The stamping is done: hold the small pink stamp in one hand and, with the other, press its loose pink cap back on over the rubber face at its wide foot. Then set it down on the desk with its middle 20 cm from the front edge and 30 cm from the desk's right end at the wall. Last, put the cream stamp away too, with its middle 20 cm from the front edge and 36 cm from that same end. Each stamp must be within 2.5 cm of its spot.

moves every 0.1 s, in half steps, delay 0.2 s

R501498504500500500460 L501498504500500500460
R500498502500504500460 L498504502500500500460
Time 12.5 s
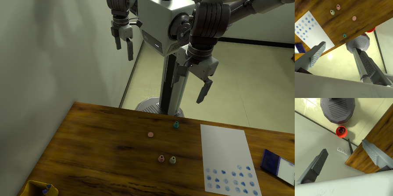C549 R474611414500600500558500419104e435520460 L536598341500600500442500581104e594519364

R500498498500512502460 L492512502500500500460
R500498490500524502460 L483528497502500498460
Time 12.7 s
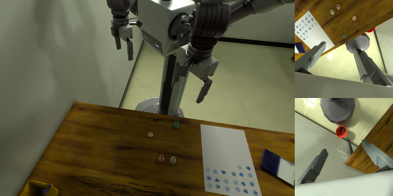C549 R474611415500600500558500419101e435520460 L536598341500600500442500581100e594519364

R500498480501540504460 L474546493503500495460
R499496474501552504463 L463568489505500495460
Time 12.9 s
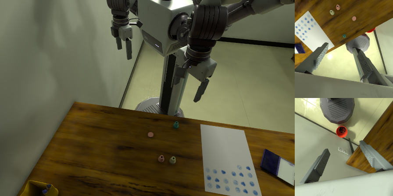C549 R474610414499600500551501414081e436520459 L534601340501600501442500581079e592520362

R498494470501558504500 L453584489506502497468
R498494470499562504500 L447594490
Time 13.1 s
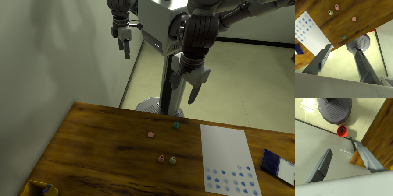C549 R474610411498600501539502408067e437520457 L532605339502600502442500581065e589520359

R498496470497564505500 L447598490500500500500
R498494470497564505500 L447600492
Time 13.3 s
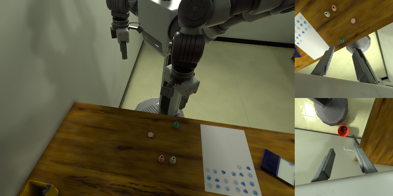C549 R473610408497600502519502402049e439521455 L527615338504600504442499582047e583523353

R496494468496562503500e527492482 L447602492
R495494466494562501500e528488488 L449602492497500505500
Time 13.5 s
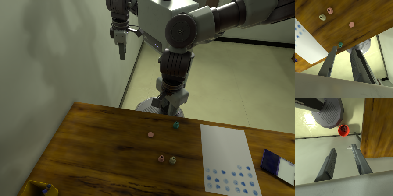C549 R473609404496600502496502400044e440521452 L521625336505600504442499582038e575526346

R495494466494562501500 L452602493495500507500
R497494466494562501500 L458592496493500507500
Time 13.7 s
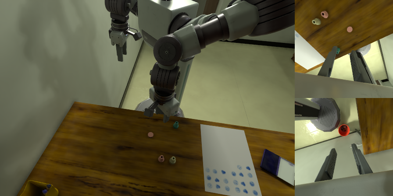C549 R472609400495600502468500405044e444520450 L515639335504600504442499582038e563532338

R495494466492562500500 L467580496
R493494465491562498500 L477558498495500505500
